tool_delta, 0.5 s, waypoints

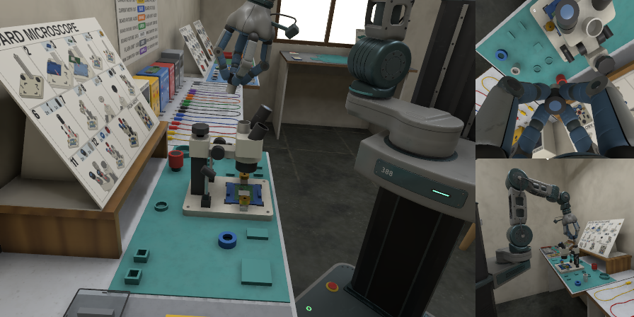R 6 159 773, -25 97 1, -95 -25 -18, 23, tips 0 -21 156, 22 0 156, 0 21 157, -20 0 157. Base. Camera 1215, 3 43 90, 100 -7 0

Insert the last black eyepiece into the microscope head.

R624444467485495470485t500509496i485500493m500484492r517500491 B500500500
